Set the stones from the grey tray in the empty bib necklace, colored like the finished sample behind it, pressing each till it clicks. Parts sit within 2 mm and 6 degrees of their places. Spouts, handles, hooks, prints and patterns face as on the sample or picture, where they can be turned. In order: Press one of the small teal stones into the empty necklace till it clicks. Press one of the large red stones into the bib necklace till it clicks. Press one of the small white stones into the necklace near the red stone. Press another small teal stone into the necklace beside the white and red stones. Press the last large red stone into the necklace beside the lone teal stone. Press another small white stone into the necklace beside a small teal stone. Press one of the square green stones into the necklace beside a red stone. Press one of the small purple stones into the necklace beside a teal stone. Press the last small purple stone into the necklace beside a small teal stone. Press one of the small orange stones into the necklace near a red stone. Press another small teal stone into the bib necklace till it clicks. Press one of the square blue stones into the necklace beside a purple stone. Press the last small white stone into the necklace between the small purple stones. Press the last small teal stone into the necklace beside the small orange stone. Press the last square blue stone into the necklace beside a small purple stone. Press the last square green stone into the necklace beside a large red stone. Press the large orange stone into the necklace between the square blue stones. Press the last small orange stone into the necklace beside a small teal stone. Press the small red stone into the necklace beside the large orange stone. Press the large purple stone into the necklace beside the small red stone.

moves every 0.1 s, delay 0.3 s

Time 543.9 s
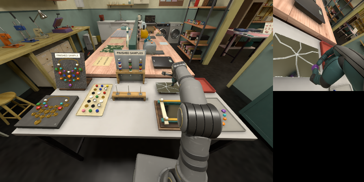C542 R571605384500600500557500582005t514525591i515548592m505538553e544555281 E508542

B505572562
B505571562
B506570560
B506568558
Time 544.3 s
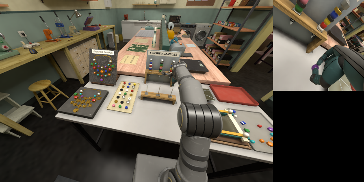C543 R571605384500600500557500582005t514525591i515548592m505538553e544555280 E508542

B506565556
B505561553
B505556549
Rt501510495i502492496 B505551544
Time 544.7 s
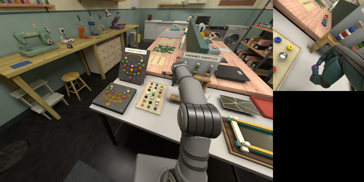C543 R571605384500600500557500582005t514525591i515548592m505538553e548555280 E508542

B504545539
B504539533
B504532527
B503524521
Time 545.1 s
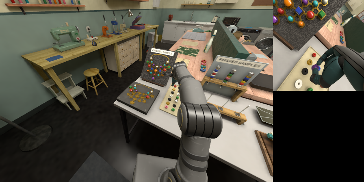C543 R571605384500600500557500582005t514526591i516549592m505538553e544555280 E508542

B502517515
B501509508
hold
hold
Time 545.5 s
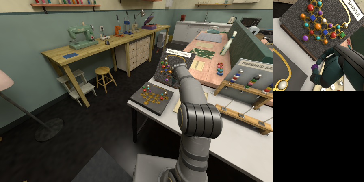C542 R572605384500600500557500582005t514526591i517549592m505538553e544555281 E508542

hold
hold
R492504494500499500500
R483508490500497500500
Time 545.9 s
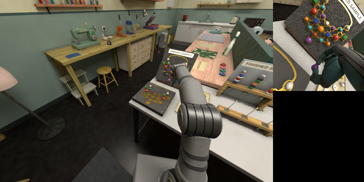C542 R571605384500600500557500582005t514526591i517549592m505538553e544555281 E508542

R472512485500496500500
R465514482500495500500
R461515480500494500500
R461516480500494500500
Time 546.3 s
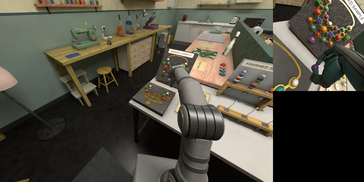C542 R566608382500600500555500584005t514526591i517549592m505538553e543553277 E508542

R467515483500495500500
R474514486500495500500
R483512490500495500500
R491509493500496500500
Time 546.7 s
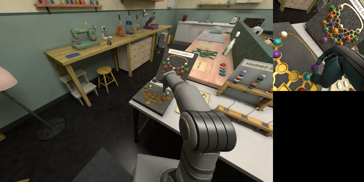C542 R552613375500600500548500588005t514526591i517549592m505538553e541551271 E508542

R496505496
hold
hold
hold
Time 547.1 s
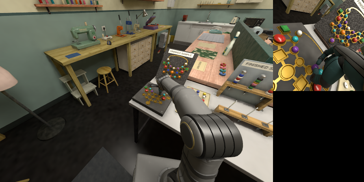C542 R547617373500600500544500590005t514526591i517549592m505538553e541550269 E508542

R501505498t502512494i501489494
R501509498t503518489i502484488
R501511498t503522486i502480485
R501509498t503522486i502480484
R500508498t503523485i504479484
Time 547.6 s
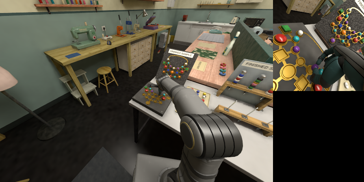C542 R547618373500600500544500590005t515526591i518549593m505538553e541550269 E508542

R500508498
R500511498
R500516498
R500516498499500500500
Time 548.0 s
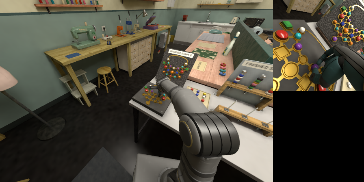C542 R547621373500600500544500590005t515526591i515549592m505538553e541551270 E508542

hold
hold
R500508498t502518491i504483490
R500503498t500507497i501493497
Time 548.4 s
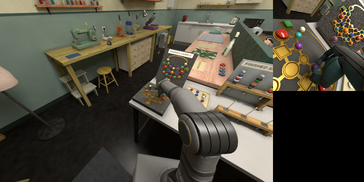C542 R547621374500600501544499590005t516526590i515549592m505538553e540551271 E508542

R500501498t500499500i500500501
R500499498t500498500i500501500
R500496498t500498500i500503500
R501492496t500497500i500504500
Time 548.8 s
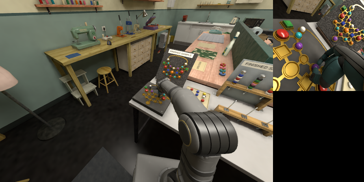C542 R547621373500600500544500590005t515526591i515549592m505538553e541551271 E508542

R503486491t499495500i499508500m500499503
R505481485500501500500t499497500m500500505
R509478475t499499500m500500505
R513477466m500500505
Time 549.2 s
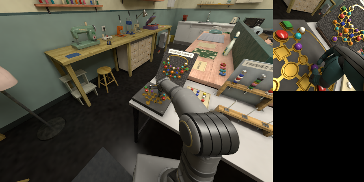C542 R547619373500600500544500590010t515522590i515552592m505538553e541550269 E508542

R516478460500501500500m500499504
R517480457m500499503
R516482458
R515484461
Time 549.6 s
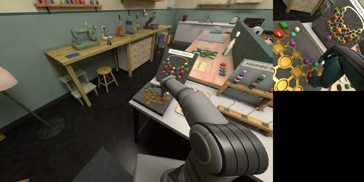C542 R551611363500600500544500590014t514520590i514558592m505537560e546548256 E508542

R512486468499501500500
R509489475
R505493485
hold
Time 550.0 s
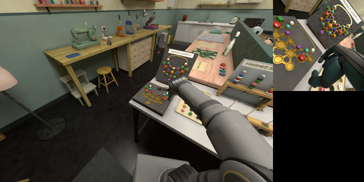C542 R557604349500600500545500589014t514520590i514558592m505536562e552548242 E508542

hold
hold
R500501498
hold
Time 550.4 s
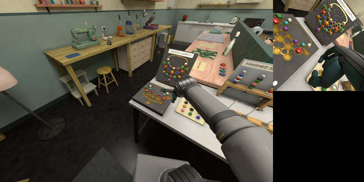C542 R559601344500600500546500589014t514520590i514558592m505536562e553549238 E508542

B500498499
B499493494
B498486487
B496478481
B495470475
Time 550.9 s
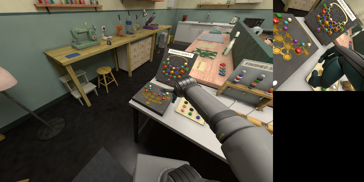C542 R559601344500600499546500589014t514520590i514558592m505536562e553549238 E508542

B494463468
B493456462
B491450458
B490445453
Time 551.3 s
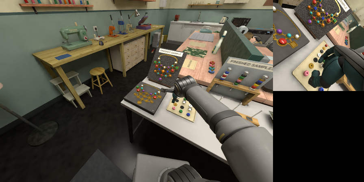C542 R559601344500600499546500589014t514520590i514558592m505536562e553549238 E508542

B489441449
B488437446
B487434443
B486432440
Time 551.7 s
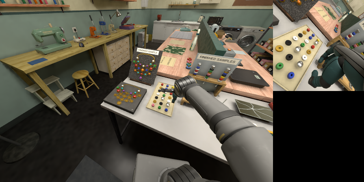C542 R559601344500600499546501589014t514520590i514558592m505536562e553549238 E508542

B486430439
B486429439
B486429439
B486430440
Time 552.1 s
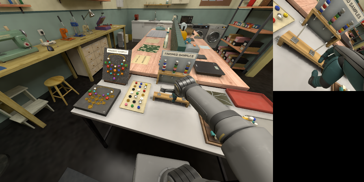C542 R559601344500600499546501589014t514520590i514558592m505536562e553549238 E508542

B487433441
B487436444
B488439447
B489443451
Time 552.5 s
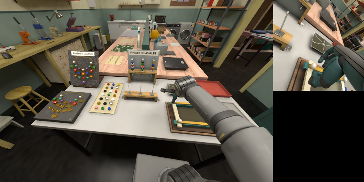C542 R559601344500600500546501589014t514520590i514558592m505536562e553549238 E508542

B491448455
B492453460
B493459465
B494467471
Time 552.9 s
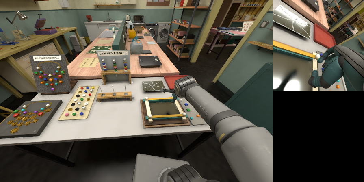C542 R559601344500600500546501589014t514520590i514558592m505536562e553549238 E508542

B496474477
B497481484
B498489491
hold
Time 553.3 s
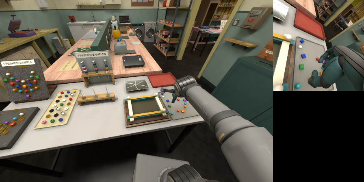C542 R559601344500600500546501589014t514520590i514558592m505536562e553549238 E508542

hold
hold
hold
R504511498
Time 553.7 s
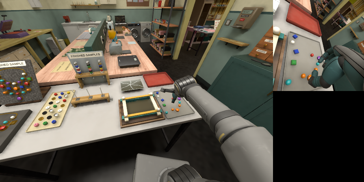C542 R559601344500600500546501589014t514520590i514558592m505536562e553549238 E508542

R508523499501500500500
R514536499
R516543499500501500500
R514542499500501500500
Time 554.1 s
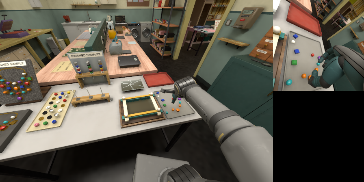C542 R561606344500600500546500589014t514520590i514558592m505536562e553549239 E508542

R510536499
R506525498
R503516498
R501508498
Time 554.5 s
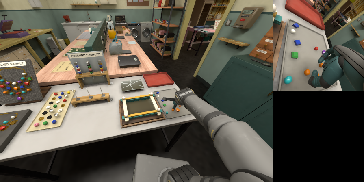C542 R565620345500600500547500589014t514520590i514558592m505536562e551548243 E508542

hold
hold
hold
hold
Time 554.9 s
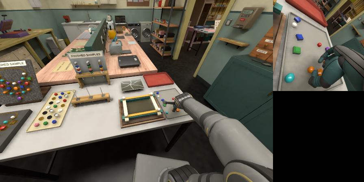C542 R566624345500600500547500589014t514520590i514558592m505536562e551548244 E508542

hold
R499500499
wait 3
R499505497500501500500
R499510496
R499512497
R499510498t500503500i500497500
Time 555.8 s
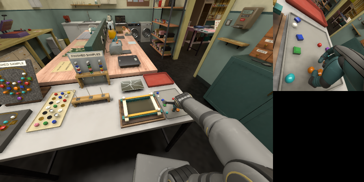C542 R566624345500600500547500588014t514520590i514558592m505536562e550548245 E508542

R499508498t500505500i500495500
R500505498i500495500
R500503498i501495500
Ri501495500
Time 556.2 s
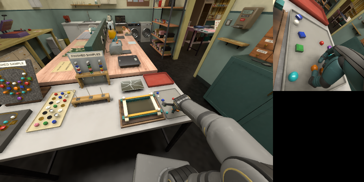C542 R565628344500600500547500588010t514523591i514555592m505536562e550548246 E508542

Rt500502500i500495500
Rt500501500i500499500
Rt500501499i500497498
R500500498t501502498i501496497m500500498
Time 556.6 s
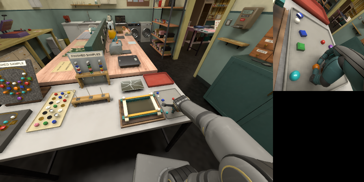C542 R566629344500600500547500588005t514525591i515550592m505536562e550548246 E508542

R500497498t501504498i501495497
R499493498i501496499m500500498
R498485498500498500500i501495498m500500498
R497477497500497500500t500505498i501494498m500500497
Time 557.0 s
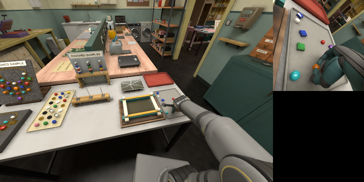C542 R566628344500600500547500588005t515526590i515549591m506536560e550548246 E508542

R493467496500496500500t500506498i501493497
R489461495500495500500t500507497m500500498
R485459494500495500500t501508497i501492496m500500498
R484461493500495500500t501509496m500500498
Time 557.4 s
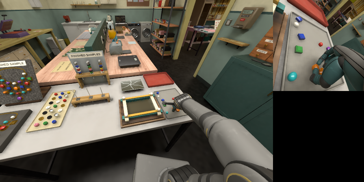C542 R565622344500600500545500589005t515525590i515549592m506536558e551548242 E508542

R486467493500496501500t501510496i502491495m500500498
R489475495500497501500
R495486496
R498495498500499500500m500501499
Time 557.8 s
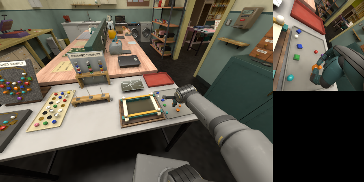C542 R559606342501600500539500592004t514525591i515549592m506536555e553549236 E508542

hold
hold
hold
hold
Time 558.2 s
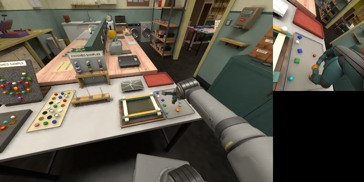C542 R557601342500600500537500593005t514526591i516549592m506537554e554550235 E508542

hold
R500500498 B500504503
B501510508
B502518515
B503526521
B504533527
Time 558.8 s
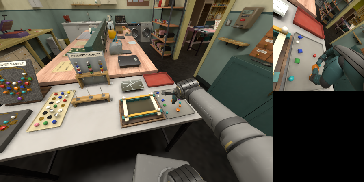C542 R557601342500600500537500593005t514526591i516549592m506537554e552550235 E508542

B504540532
B505546537
B505551542
B505556546
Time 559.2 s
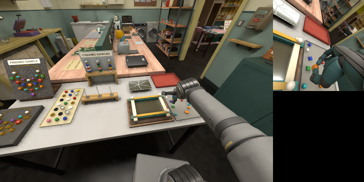C542 R557601342500600500537500593005t514526591i516549592m506537554e551550235 E508542

B505561550
B505565553
B505568555
B506570557
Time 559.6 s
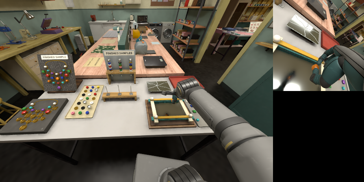C542 R557601342500600500537500593005t514526591i516549592m506537554e553550235 E508542

B506572559
B505572559
B505572559
B506571558
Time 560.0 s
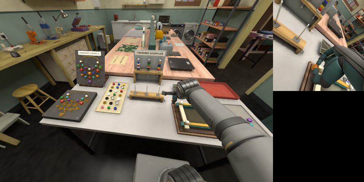C542 R557601342500600500537500593005t514526591i516549592m506537554e550550236 E508542

B506569556
B505566554
B505563551
B505559548
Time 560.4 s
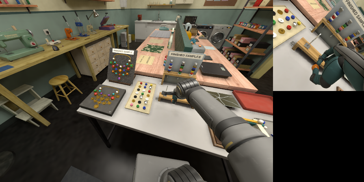C542 R557601341500600500537500593005t514526591i516549592m506537554e550550236 E508542

B505554544
B504549540
B504543535
B504536530
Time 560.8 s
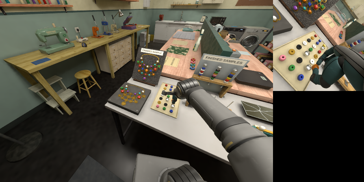C543 R558601341500600500537500593005t514526591i516549592m506537554e551550235 E508542

B503529524
B503522518
B502515512
B501507506
